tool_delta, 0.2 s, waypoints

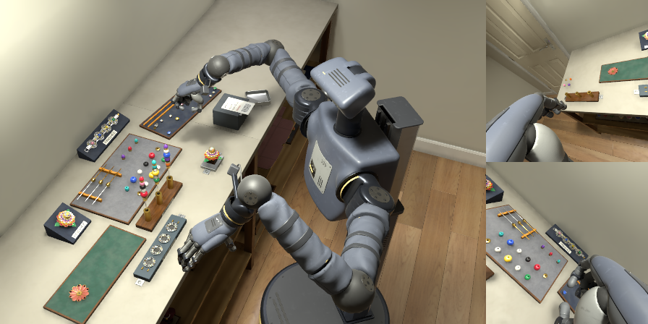R -180 1201 1504, -3 100 1, -98 -3 22, 13, tips 17 27 107, 18 67 108, 6 44 74, -10 40 66, -22 39 60. L -73 1046 782, 0 100 0, 96 0 28, 96, tips 15 12 123, 21 -106 124, 4 -106 125, -13 -107 122, -28 -104 102. Base. Camera 1420, 1 69 72, 100 -1 0

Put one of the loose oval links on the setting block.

R403535526499500511501t501500500i500500500m500500499r500500500l500500500 L499500501 B500500500
